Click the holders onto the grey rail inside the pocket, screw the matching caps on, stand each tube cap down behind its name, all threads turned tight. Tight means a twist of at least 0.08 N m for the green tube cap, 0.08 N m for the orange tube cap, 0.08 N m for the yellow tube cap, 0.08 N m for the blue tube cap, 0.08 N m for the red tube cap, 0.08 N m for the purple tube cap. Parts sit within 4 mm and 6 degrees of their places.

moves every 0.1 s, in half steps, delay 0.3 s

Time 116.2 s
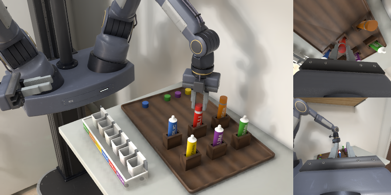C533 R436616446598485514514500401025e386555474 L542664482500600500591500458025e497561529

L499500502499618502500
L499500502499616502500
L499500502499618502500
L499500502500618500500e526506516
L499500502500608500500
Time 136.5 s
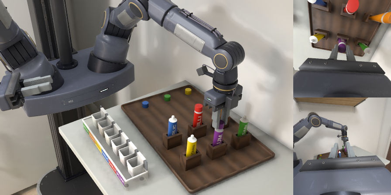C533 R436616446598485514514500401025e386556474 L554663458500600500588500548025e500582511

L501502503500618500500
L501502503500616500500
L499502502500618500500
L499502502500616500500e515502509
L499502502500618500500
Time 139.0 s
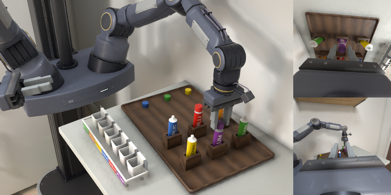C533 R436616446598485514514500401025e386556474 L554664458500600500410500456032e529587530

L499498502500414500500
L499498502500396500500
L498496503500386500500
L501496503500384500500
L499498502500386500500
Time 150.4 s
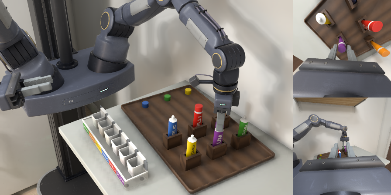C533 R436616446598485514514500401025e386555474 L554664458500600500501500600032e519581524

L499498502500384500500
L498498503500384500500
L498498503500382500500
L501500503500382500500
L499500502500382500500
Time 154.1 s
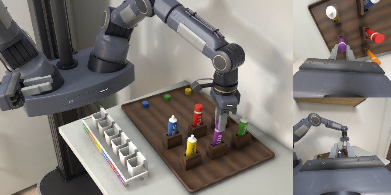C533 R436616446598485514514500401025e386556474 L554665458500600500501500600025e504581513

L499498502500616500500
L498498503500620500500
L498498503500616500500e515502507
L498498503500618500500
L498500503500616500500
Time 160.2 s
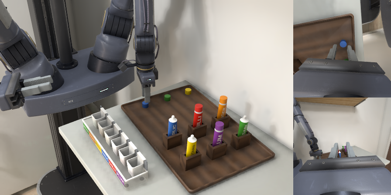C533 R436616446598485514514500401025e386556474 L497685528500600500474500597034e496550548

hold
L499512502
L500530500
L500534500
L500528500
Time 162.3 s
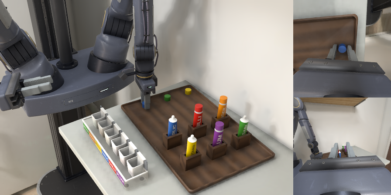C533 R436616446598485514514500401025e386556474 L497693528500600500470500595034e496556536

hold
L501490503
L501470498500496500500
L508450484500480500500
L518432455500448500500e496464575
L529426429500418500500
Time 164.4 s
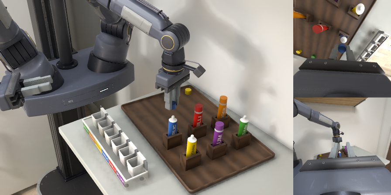C533 R436616446598485514514500401025e386555474 L519655471500600500438500422025e453577510

hold
hold
hold
L503500507
hold
hold
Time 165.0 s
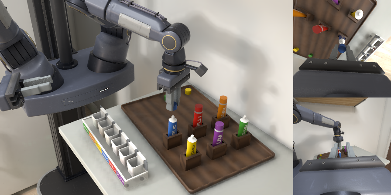C533 R436616446598485514514500401025e386555474 L519655471500600500440500420025e453578509

hold
L502516501
L502532501
L502534501
L501526503
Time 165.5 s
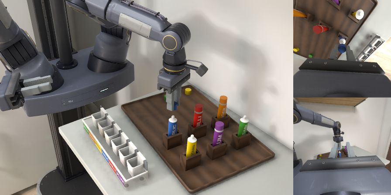C533 R436616446598485514514500401025e386555474 L519655471500600500440500420025e453578509

L501518503
L501512503
L501508503
L501506503500506500500
L501504503500534500500
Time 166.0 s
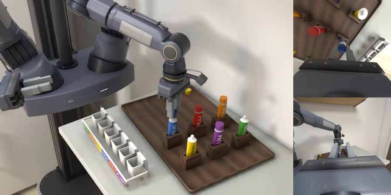C533 R436616446598485514514500401025e386555474 L519663471500600500440500420025e454581507

L501504503500566500500e510488506
L501504503500594500500
L498504503500608500500
L498504503500618500500
L500504504502620501500e527474517
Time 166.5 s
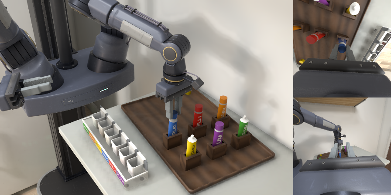C533 R436616446598485514514500401025e386556474 L520663471500600500417500444025e455579508

L500504504502618501500
L500504504500618500500
L498504503500616500500
L500504504502618501500e536478517
L501504503502618501500
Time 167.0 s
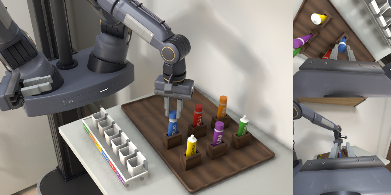C533 R436616446598485514514500401025e386556474 L519663471500600500415500553025e463570514

L500504504499616502500
L500504504499618502500
L500504504500620500500e539484517
L500504504502620501500
L500504504502616501500
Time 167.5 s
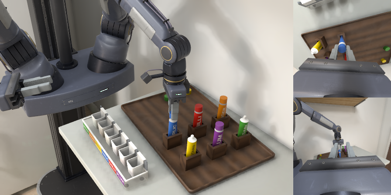C533 R436616446598485514514500401025e386556474 L519663471500600500505500600025e474563520

L501504503500618500500
L500504504500618500500
L500504504500616500500e537496516
L501504503500618500500
L501504503500618500500
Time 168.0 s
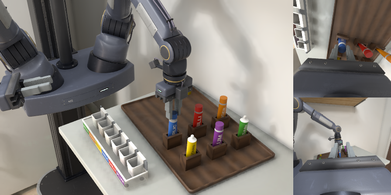C533 R436616446598485514514500401025e386556474 L519664471500600500590500543025e485560525

L501504503500616500500
L500504504500618500500
L500504504500616500500e535506512
L501504503500616500500
L499504502500618500500
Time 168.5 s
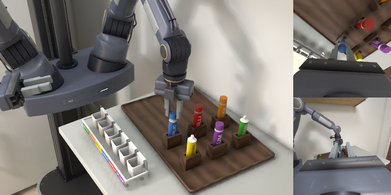C533 R436616446598485514514500401025e386556474 L520664471500600500587500450025e493559529

L499504502500618500500
L499504502500618500500
L501504503500616500500e530510509
L501504503500616500500
L498504503500604500500
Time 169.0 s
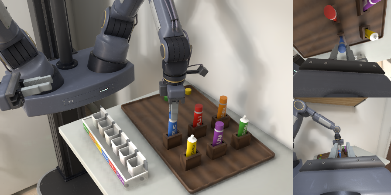C533 R436616446598485514514500401025e386556474 L520664471500600500499500400025e502560533

L498504503500588500500
L501504503500552500500
L501502503500522500500
hold
hold
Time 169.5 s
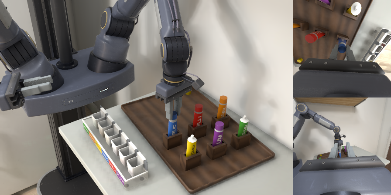C533 R436616446598485514514500401025e386556474 L519664471500600500421500439025e510563536

L498502503500500500510
L499502502500500500507
hold
hold
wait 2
L500500504500494500500
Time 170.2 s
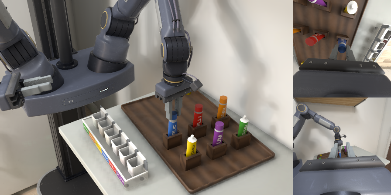C533 R436616446598485514514500401025e386556474 L520664471500600500419500442027e511563536

L500500504500466500500
L501498503500434500500
L501498503500406500500
L499498502500392500500e465492484
L499498502500384500500
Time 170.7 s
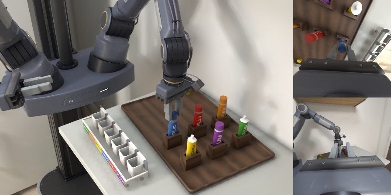C533 R436616446598485514514500401025e386556474 L520664471500600500435500424032e509562536

L499498502500384500500
L501498503500384500500
L501498503500384500500
L501498503500384500500e461496479
L499500502500384500500
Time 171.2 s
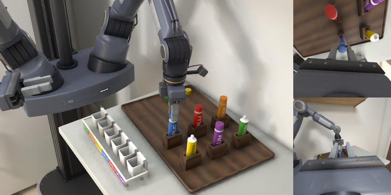C533 R436616446598485514514500401025e386556474 L520664471500600500532500405032e500560532

L499500502500386500500
L501498503500384500500
L501498503500384500500
L500500504500382500500
L501498503500384500500e456510476
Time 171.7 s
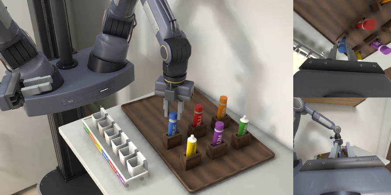C533 R436616446598485514514500401025e386555474 L520664471500600500598500482032e491559528

L501498503500384500500
L499498502500386500500
L501500503500382500500
L501500503500382500500
L501498503500384500500
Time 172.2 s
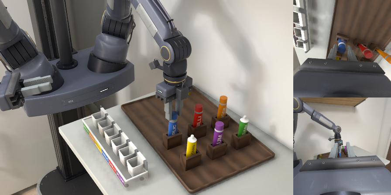C533 R436616446598485514514500401025e386556474 L520664471500600500571500570032e482561524

L501498503500384500500e457522474
L501498503500382500500
L499500502500384500500
L501500503500384500500
L500498504500386500500e465530476
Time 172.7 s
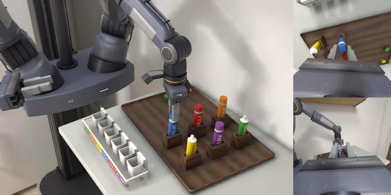C533 R436616446598485514514500401025e386556474 L520664471500600500473500596032e471565518

L501498503498386499500
L501500503498384499500
L501500503500382500500
L501498503500384500500e473536479
L501498503500386500500
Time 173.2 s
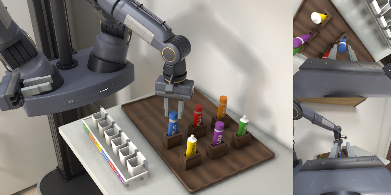C533 R436616446598485514514500401025e386556474 L520664471500600500403500522032e462572512

L500500504500398500500
L501500503500416500500
L501498503500450500500
hold
hold
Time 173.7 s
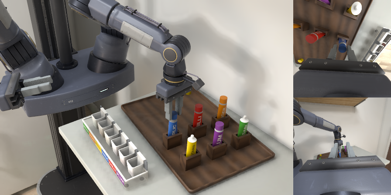C533 R436616446598485514514500401025e386556474 L520664471500600500429500430032e455580508

hold
L501500503500500500490
hold
hold
hold
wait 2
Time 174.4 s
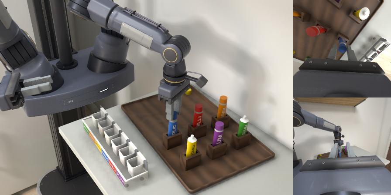C533 R436616446598485514514500401025e386556474 L520664471500600500440500420032e454582507

L501498503500520500500e501500498
L501498503500552500500
L501498503500582500500
L501498503500604500500e521474515
L501500503499614502500
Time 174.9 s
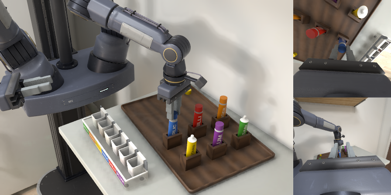C533 R436616446598485514514500401025e386556474 L520664471500600501432500427025e454582507

L501500503499616502500
L501498503500616500500e530470516
L501498503500618500500
L501500503500620500500
L501500503499616502500e535478519
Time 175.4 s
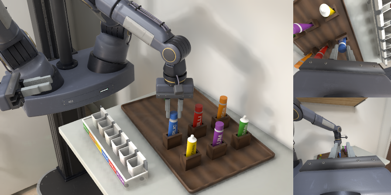C533 R436616446598485514514500401025e386556474 L520664471500600500401500515025e460574511

L501498503502618501500
L498498503502620501500
L498500503500618500500
L500500504499618502500
L501498503502620501500
